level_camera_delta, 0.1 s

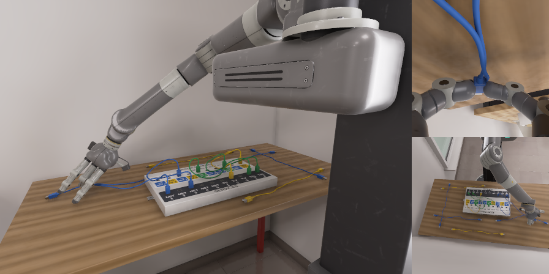R -450 365 798, -57 82 -5, -6 -10 -99, 8, tips 0 -18 158, 30 105 171, 0 14 160, -30 97 175. Base. Camera 404, 0 23 97, 100 1 0

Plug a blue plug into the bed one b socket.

R517444502509491494492t500517489i500492504m500471480r500497501
